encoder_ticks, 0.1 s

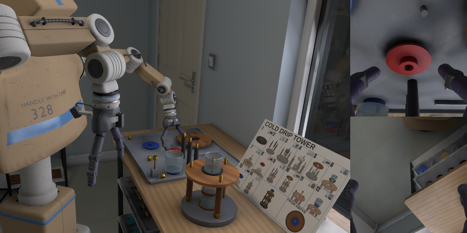R joints 125 22 -102 104 -84 31 80, 365 -183 320, 0 0 -100, 0 100 0, 126, tips 0 -74 146, 0 74 147. L joints 84 79 -128 66 -30 34 -45, 325 588 37, 28 -31 -91, 72 69 -1, 76, tips 0 47 146, 0 -46 147. Torso joints 572. Base. Camera 694 -810 687, -25 91 -33, 96 27 5
3471,2303,883,3229,1094,2403,2953,126,0,-74,146,0,74,147,3005,2946,589,2805,1706,2434,1540,76,0,47,146,0,-46,147,572,0,0,2048

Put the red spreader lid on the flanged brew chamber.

3472,2304,884,3230,1094,2403,2954,126,0,-74,146,0,74,147,2947,2926,596,2784,1768,2441,1568,76,0,46,146,0,-45,147,572,0,0,2048
